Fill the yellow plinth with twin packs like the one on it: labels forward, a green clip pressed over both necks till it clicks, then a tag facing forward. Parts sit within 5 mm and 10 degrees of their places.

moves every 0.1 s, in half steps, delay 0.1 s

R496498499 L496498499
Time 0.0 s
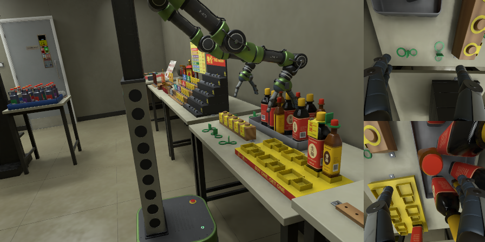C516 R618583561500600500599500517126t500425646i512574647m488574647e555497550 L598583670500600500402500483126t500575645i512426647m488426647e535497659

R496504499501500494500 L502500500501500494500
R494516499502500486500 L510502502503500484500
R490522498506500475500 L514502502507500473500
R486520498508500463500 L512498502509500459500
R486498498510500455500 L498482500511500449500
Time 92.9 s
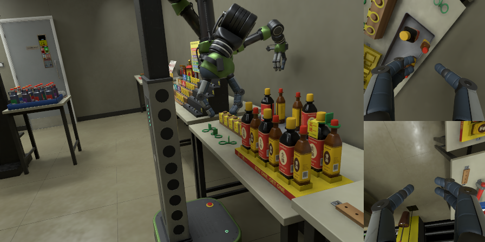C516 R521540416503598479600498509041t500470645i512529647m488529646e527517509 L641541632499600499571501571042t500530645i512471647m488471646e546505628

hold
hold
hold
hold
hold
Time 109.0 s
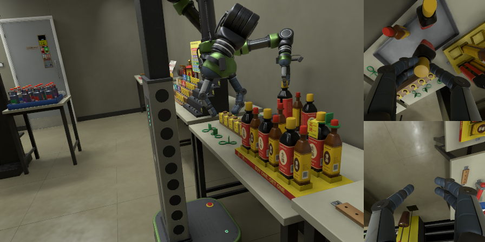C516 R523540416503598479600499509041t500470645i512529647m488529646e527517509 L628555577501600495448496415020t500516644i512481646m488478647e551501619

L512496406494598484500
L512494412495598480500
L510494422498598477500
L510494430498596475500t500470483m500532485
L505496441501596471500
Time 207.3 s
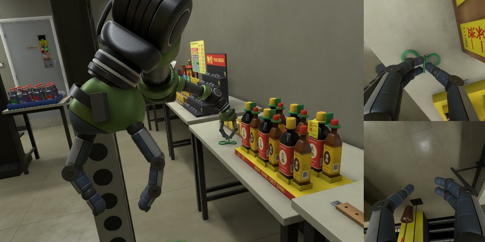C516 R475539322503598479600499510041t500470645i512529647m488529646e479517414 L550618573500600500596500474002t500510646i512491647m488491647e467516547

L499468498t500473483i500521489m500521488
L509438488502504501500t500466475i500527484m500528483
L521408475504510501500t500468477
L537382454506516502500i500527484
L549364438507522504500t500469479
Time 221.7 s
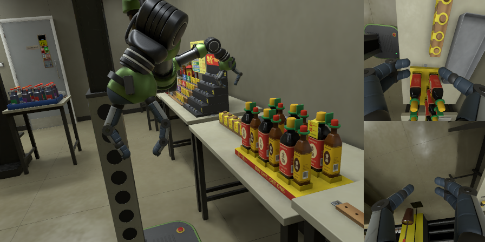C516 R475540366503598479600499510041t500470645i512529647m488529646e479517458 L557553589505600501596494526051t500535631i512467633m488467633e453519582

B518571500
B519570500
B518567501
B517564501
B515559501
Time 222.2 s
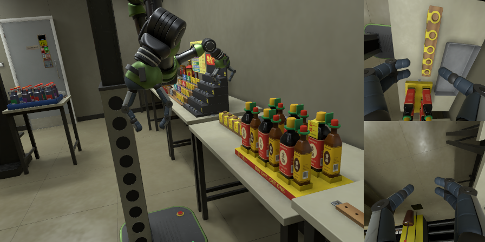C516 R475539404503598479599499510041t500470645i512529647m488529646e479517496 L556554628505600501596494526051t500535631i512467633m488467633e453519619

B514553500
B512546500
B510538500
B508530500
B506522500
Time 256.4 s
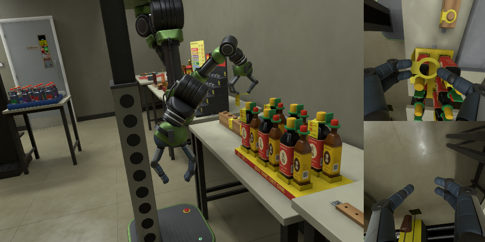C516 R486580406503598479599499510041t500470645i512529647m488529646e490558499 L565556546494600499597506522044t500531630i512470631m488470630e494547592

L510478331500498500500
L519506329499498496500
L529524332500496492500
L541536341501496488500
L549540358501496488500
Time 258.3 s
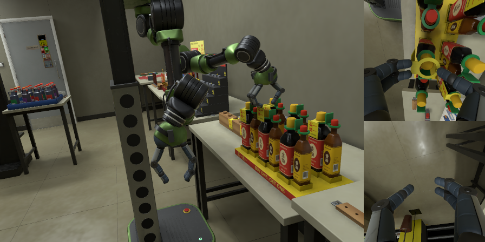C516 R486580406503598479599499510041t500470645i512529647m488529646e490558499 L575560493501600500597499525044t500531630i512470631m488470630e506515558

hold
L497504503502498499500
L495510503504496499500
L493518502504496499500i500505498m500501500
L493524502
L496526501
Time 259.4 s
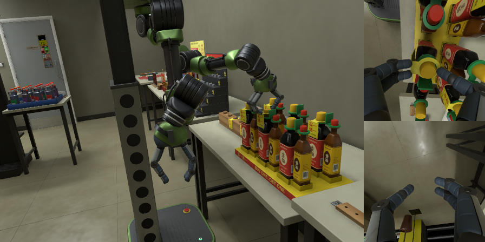C516 R486580406503598479599499510041t500470645i512529647m488529646e490558499 L575568493502600502596498527044t500531630i512470631m488470630e505514557

L498516501
hold
hold
hold
hold
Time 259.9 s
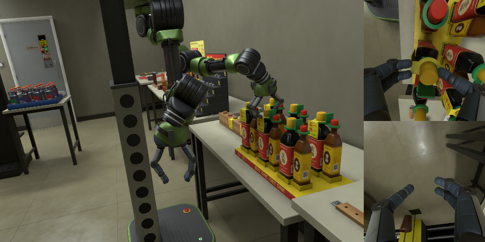C516 R486580406503598479599499510041t500470645i512529647m488529646e490558499 L575571493502600502596498527044t500531630i512470631m488470630e505514557

L497498503t500497499i500504498
L497494503t500499500i500501500
L497482503t500501500i500499500m500499500
L498466501t500502501i500498500m500498501
L498446501t500503502i500497501m500497502
L496434507i500497502
L490432528
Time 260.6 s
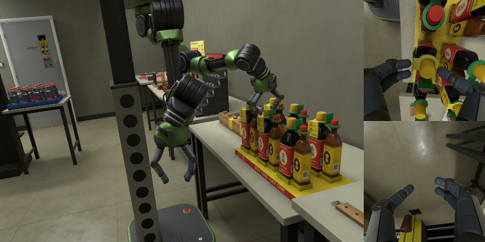C516 R486580406503598479599499510041t500470645i512529647m488529646e490558499 L575566493502600502596498527049t500534631i512468631m488468632e505514557

L484440558499500502500
L474456603499502504500
L467470638497502505500
L458486663496504507500
L456498672498504508500
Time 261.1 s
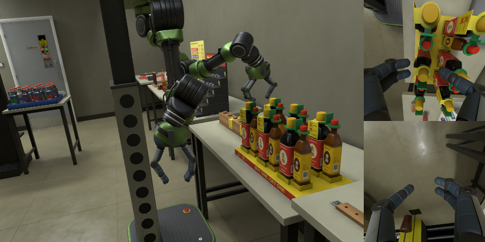C516 R486580406503598479599499510041t500470645i512529647m488529646e490558499 L572556512500600500597500526051t500535632i512466633m488467632e502530570

L458514671
L463530668501502504500
L472550666
L480564668502500501500
L486572668501500496500
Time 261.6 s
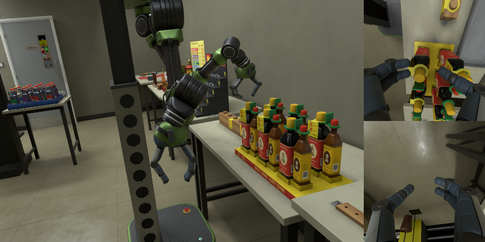C516 R486580406503598479599499510041t500470645i512529647m488529646e490558499 L567561542497600499597503524051t500535632i512466633m488467632e495544587

L490576667
L491578665502500494500
L493580666503498495500
L493582666503498495500
L493582664503498495500
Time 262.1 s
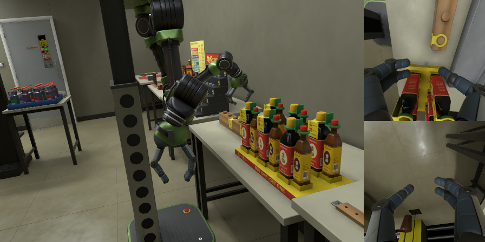C516 R486580406503598479599499510041t500470645i512529647m488529646e490558499 L567576576500600500597500524051t500535632i512466633m488467632e482555608

L493580664
L491580663502500494500
L493576658502498494500
L492572647
L494556616
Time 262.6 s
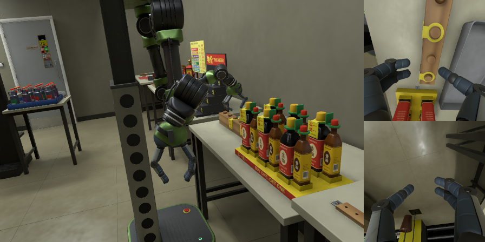C516 R486580406503598479599499510041t500470645i512529647m488529646e490558499 L567592608503600500597497525051t500535632i512466633m488467632e468559619

L494540583503500497500
L496522547
L496510522
hold
hold
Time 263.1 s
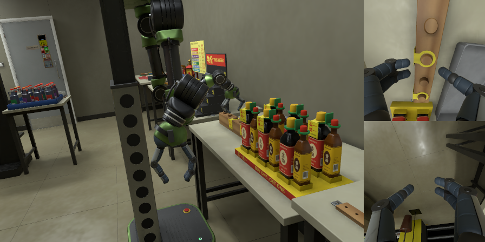C516 R486580406503598479599499510041t500470645i512529647m488529646e490558499 L567599621505600502597495525051t500535632i512466633m488467632e463559622

hold
L499516502
L499534502498502499500
L499550502
L499554502
L498548501
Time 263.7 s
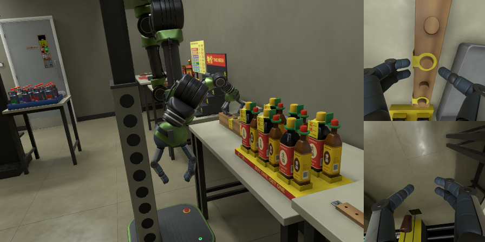C516 R486580406503598479599499510041t500470645i512529647m488529646e490558499 L568604621505600501597495524051t500535632i512466633m488467632e462559622

L498538501
L498524501
hold
hold
hold
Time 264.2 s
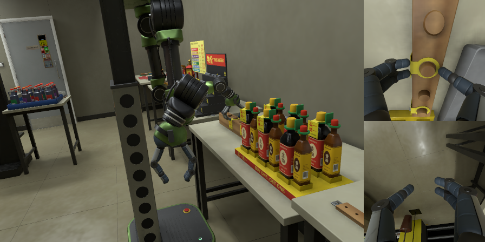C516 R486580406503598479599499510041t500470645i512529647m488529646e490558499 L568610621505600501597495524050t500534631i512466633m488467632e462559622

Lt500496498i500504498m500504498
Lt500495498i500505498m500505498
hold
L498502501t500501500i500499500m500501499
Lt500499499i500499500m500502499
Lt500497499i500501500
Lm500502500
Lt500496499i500503499m500503500
hold
Lm500504500
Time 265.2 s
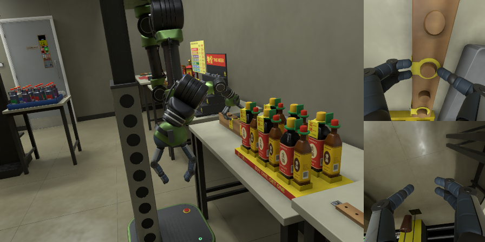C516 R486580406503598479599499510041t500470645i512529647m488529646e490558499 L568611621505600501597495524044t500532630i512471630m488471630e462559622

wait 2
L498500501
L498496501
L498488501
L498480501
L498472501
L498470499
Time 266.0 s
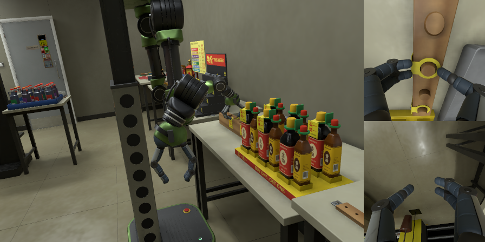C516 R486580406503598479599499510041t500470645i512529647m488529646e490558499 L567609621505600501597495524044t500532630i512470630m488471631e462559622

L497468497
L495466495
L492464485499500502500
L489460472
L488450445499500504500
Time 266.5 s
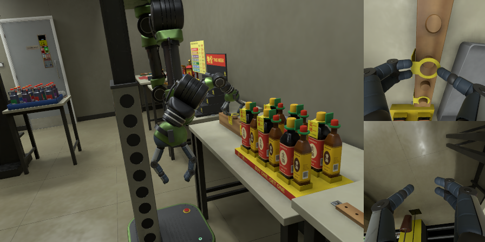C516 R486580406503598479599499510041t500470645i512529647m488529646e490558499 L567603620504600501597495524044t500532630i512470630m488471631e462559622

L489440416
L504430385499498504500
L518422362
L534418350
L544416344
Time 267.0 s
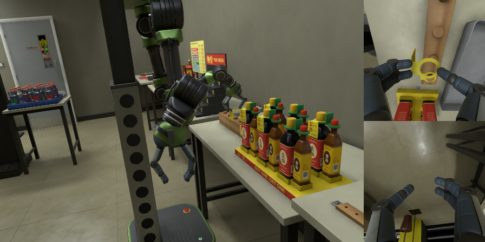C516 R486580406503598479599499510041t500470645i512529647m488529646e490558499 L567590601503600501597497525044t500532630i512470630m488471631e467559619

L549418341
L551416342498498501500
L551418342
L550416344
L550418344
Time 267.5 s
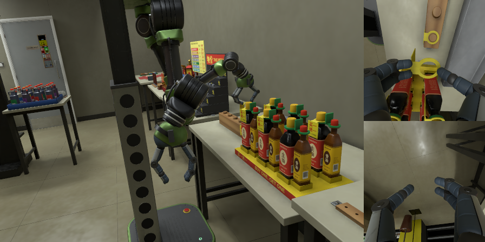C516 R486580406503598479599499510041t500470645i512529647m488529646e490558499 L576574569502600501597498526044t500532630i512470630m488471631e487553606

L552418344
L553422351
L548430360
L538444388
L526460420
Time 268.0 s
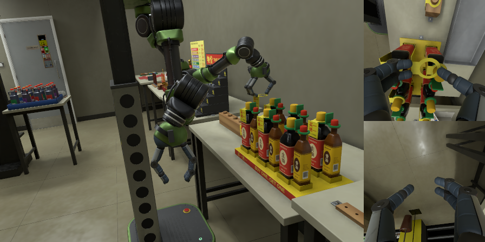C516 R486580406503598479599499510041t500470645i512529647m488529646e490558499 L585559538501600501596499526044t500532630i512470630m488471631e504539585

L514476456
hold
hold
hold
hold
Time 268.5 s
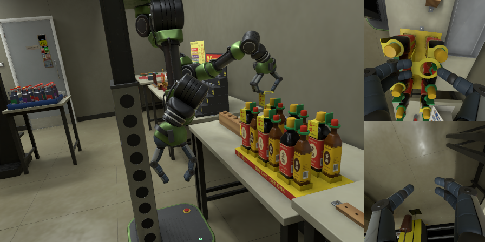C516 R486580406503598479599499510041t500470645i512529647m488529646e490558499 L588555530502600500596498526044t500532630i512470630m488471631e509531578

hold
L498498501500498500500 B501497500
B504487500
B508474500
Li500501500m500504498 B511462500
B513454500
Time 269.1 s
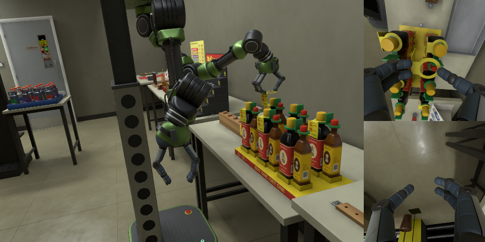C516 R489579401504598479599499510041t500470645i512529647m488529646e492558494 L591555525502600500596498527044t500532630i512470630m488471631e512531573

B514450500
B514452499
B512459499
L493496511 B508471500
B504485500
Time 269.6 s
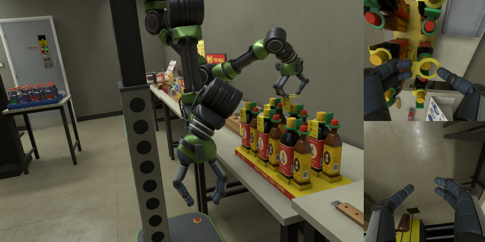C516 R503581378503598479599499510041t500470645i512529647m488529646e505558473 L605556502501600501596499527044t500532630i512470630m488471631e524531552

hold
hold
hold
hold
hold
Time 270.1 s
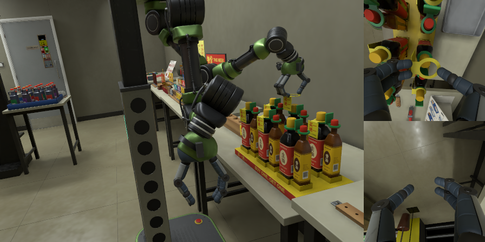C516 R503580379503598479599499510041t500470645i512529647m488529646e507558471 L605555502502600500596498527044t500532630i512470630m488471631e526531549

hold
hold
hold
hold
hold
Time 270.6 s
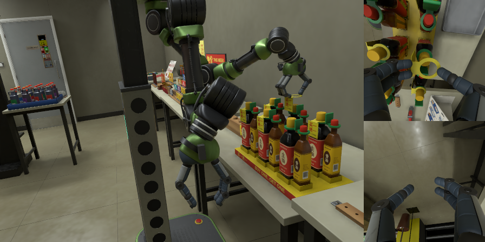C516 R503580378503598479599499510041t500470645i512529647m488529646e507558470 L605555501501600500596498527044t500532630i512470630m488471631e526531549

hold
hold
hold
L488504497500502500500
L483512495
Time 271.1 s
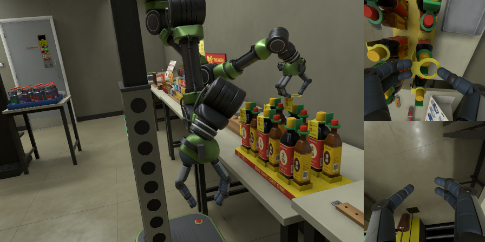C516 R503580377503598479599499510041t500470645i512529647m488529646e507558470 L605555501501600500596499527044t500532630i512470630m488471631e526531549

L487524494500504500500
L497528497
L502524499
hold
hold
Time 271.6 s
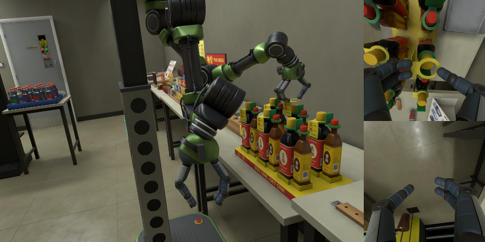C516 R503580377503598479599499510041t500470645i512529647m488529646e507558470 L604560500501600501597499525044t500532630i512470630m488471631e525532549

hold
L498498501
hold
L498500501502500499500
L495506503505500497500
L493514502507500498500
L493522502
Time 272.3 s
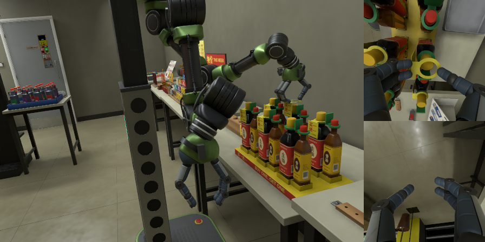C516 R503580377503598479599499510041t500470645i512529647m488529646e507558470 L605561500502600501597498525044t500532630i512470630m488471631e525532549

L494526500
L496528501
L498528501
L498530501
L498528501501498498500
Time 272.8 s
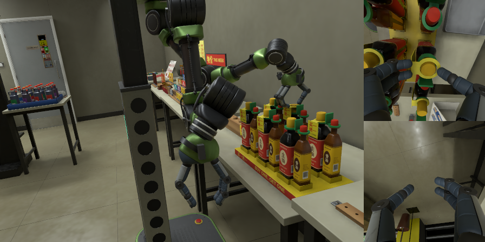C516 R503580377503598479599499510041t500470645i512529647m488529646e507558470 L604566500502600504597497525044t500532630i512470630m488471631e523534550

L498526501
L498520501
hold
hold
hold
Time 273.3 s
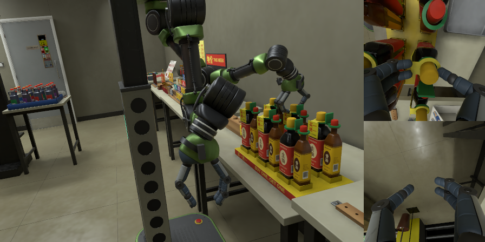C516 R503580377503598479599499510041t500470645i512529647m488529646e507558470 L604571500503600504597496526044t500532630i512470631m488471631e523535550

hold
Lt500498499m500502499
L498494501t500499500i500501500m500500501
L498482501t500502500i500498500m500498500
L498468501t500503503i500497502m500497501
L498448501t500503503i500497502m500497501
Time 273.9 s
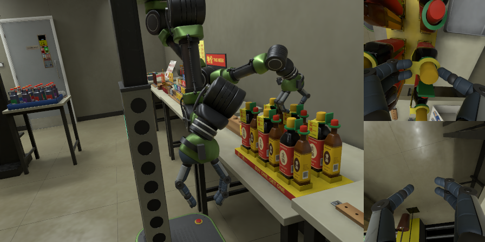C516 R503580377503598479599499510041t500470645i512529647m488529646e507558470 L604570500503600504597496526045t500533630i512470631m488470631e523534550

L497436505t500502502i500497502m500497502
L491432525
L485440550t500500499
L475454593
L466470628499502498500
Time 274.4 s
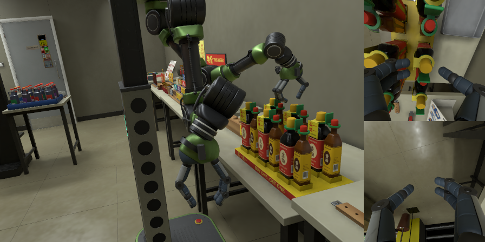C516 R503580377503598479599499510041t500470645i512529647m488529646e507558470 L603558504503600504597496526051t500535632i512467633m488467633e524534550

L459484653
L452498663
L449518660501500498500
L442540654
L441566644500500500500
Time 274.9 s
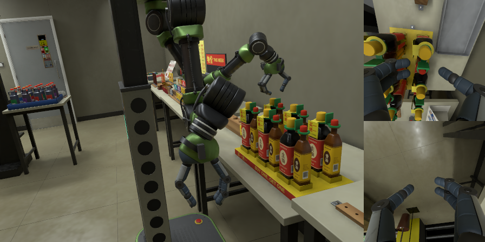C516 R503580378503598479599499510041t500470645i512529647m488529646e507558470 L597557534505600502597495525051t500535631i512466633m488466633e516546566

L442586633
L441602627
L442612623498500499500
L443616621
L443618619
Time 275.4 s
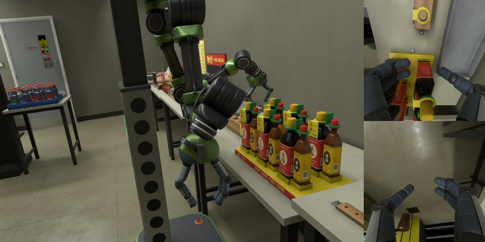C516 R503580378503598479599499510041t500470645i512529647m488529646e507558470 L587575561505600502597495525051t500535631i512466633m488466633e497557584

L445614614
L449604606500500500500
L459582584
L471558561
L482532535
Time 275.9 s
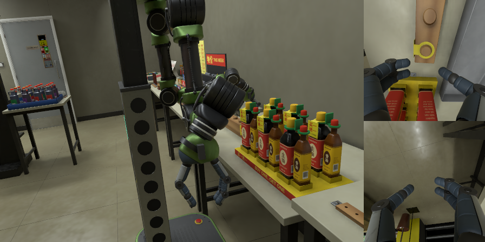C516 R503580378503598479599499510041t500470645i512529647m488529646e507558470 L578596582505600501597495525051t500535631i512466633m488466633e477559593

hold
L497504505
hold
hold
hold
L498516501
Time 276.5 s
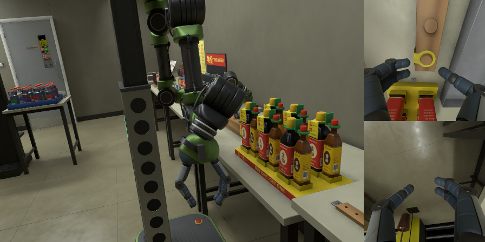C516 R503580377503598479599499510041t500470645i512529647m488529646e507558470 L577599585505600501597495525051t500535631i512466633m488466633e473559593

L498534501
L498550501
L498556501
L499548502
L498538501
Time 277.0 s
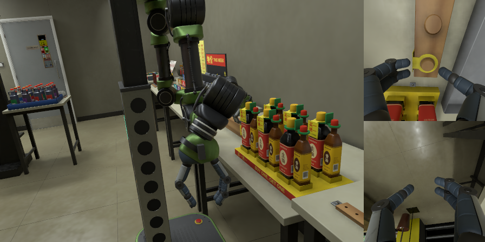C516 R503580377503598479599499510041t500470645i512529647m488529646e507558470 L577607585504600501597495525051t500535631i512466633m488466633e472559594

L498524501
hold
hold
hold
Lt500495499i500504498m500504498
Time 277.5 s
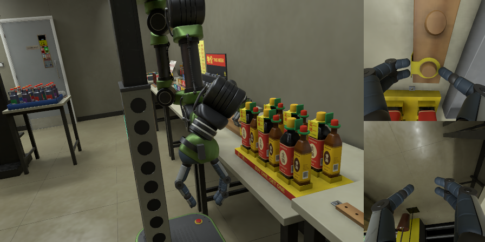C516 R503580377503598479599499510041t500470645i512529647m488529646e507558470 L577610585505600501597495525051t500535631i512466633m488466633e472559594

L500504500t500494499i500505498m500505498
hold
L498504501t500501500i500498500m500498500
Lt500499500i500500499m500500499
Lt500498499i500501500m500501500
Lt500496498i500503498m500503498
Lt500495498i500504499m500504499
hold
Lt500496499
L498500501
L498498501i500502499m500502499
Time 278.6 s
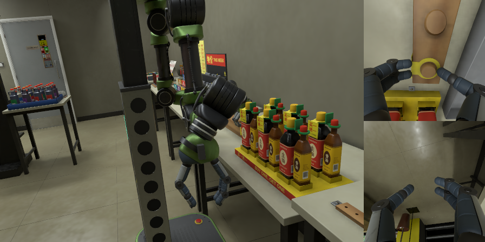C516 R503580377503598479599499510041t500470645i512529647m488529646e507558470 L577611585505600501597495525044t500532629i512470630m488470631e472559594

L498492501
L498484501
L500476500
L500472500
L498470499
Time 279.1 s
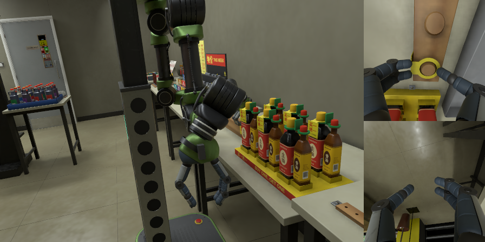C516 R503580377503598479599499510041t500470645i512529647m488529646e507558470 L577609585505600501597495525044t500531629i512470630m488470630e472559594

L494468498
L491466494
L489462487499502502500
L486452474
L483438456499500504500
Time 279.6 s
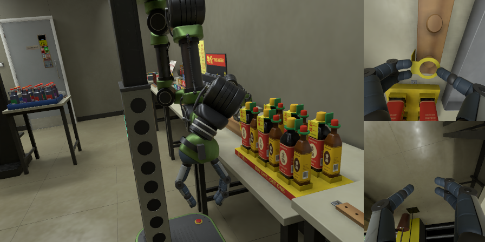C516 R503580377503598479599499510041t500470645i512529647m488529646e507558470 L576602583504600501597495524044t500531629i512470630m488470630e472559594

L489420431
L502400407497500503500
L517386389
L529380377498500499500
L536380373
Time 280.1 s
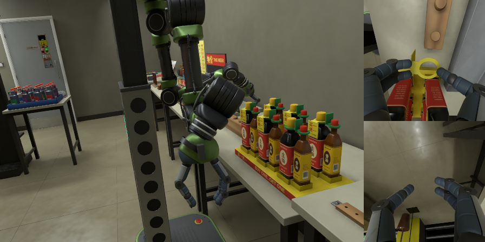C516 R503580378503598479599499510041t500470645i512529647m488529646e507558470 L575584568503600500597497524044t500531629i512470630m488470630e479559592

L540380372
L545386371498502499500
L546394367
L543406362498504501500
L537416355497504505500
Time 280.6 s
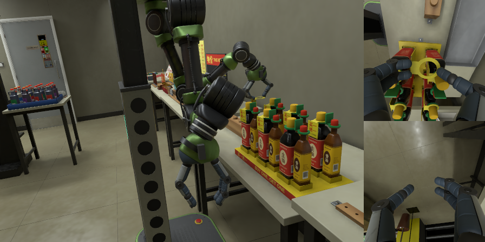C516 R503580377503598479599499510041t500470645i512529647m488529646e507558470 L583562541504600500597497524044t500531629i512470630m488470630e501555578

L524424347496504507500
L505430342495502511500
L487438339497502512500
L470446339496500514500
L465464337496500514500
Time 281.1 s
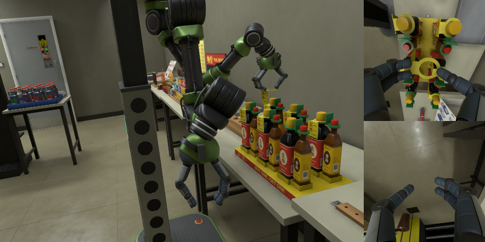C516 R503580377503598479599499510041t500470645i512529647m488529646e507558470 L585548510497600499598503522044t500531629i512470630m488470630e516542557

L467486336497498512500
L478512335500498506500
L491538338502498501500
L505556348502498492500
L516570362502498486500
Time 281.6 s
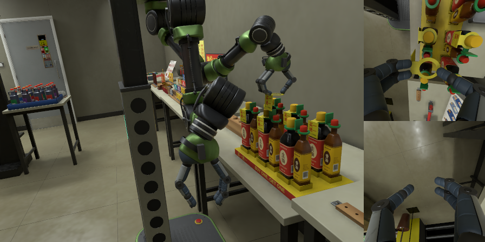C516 R503580377503598479599499510041t500470645i512529647m488529646e507558470 L580550474492600500597508523044t500531629i512470630m488470630e519525535

L524568388501498482500
L525556422500498484500
L520538456499498487500
L511520480
hold
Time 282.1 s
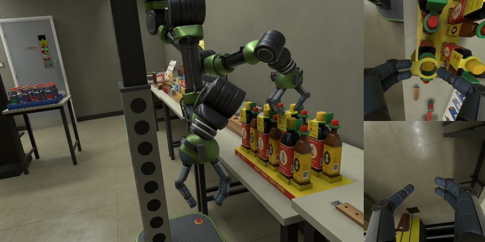C516 R503580377503598479599499510041t500470645i512529647m488529646e507558470 L583559458500600501597499525044t500531629i512470630m488470630e519515526

L502502501
hold
hold
L499506502502500501500
L497512503504498501500
